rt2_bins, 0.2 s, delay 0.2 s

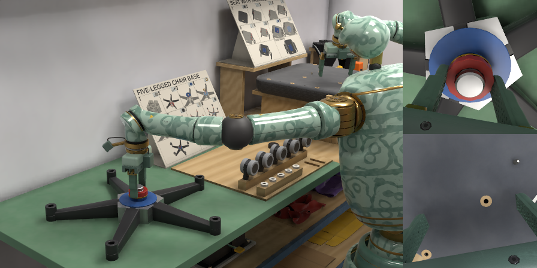R 477 -330 274, 18 -14 -97, -64 -77 0, 110. L 505 654 78, 0 0 -100, 48 -88 0, 53. Base. Camera -674 1587 758, 67 -67 -32, -71 -70 0

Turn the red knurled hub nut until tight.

0 128 128 128 128 128 128 0 128 128 128 128 128 128 97 128 128 128
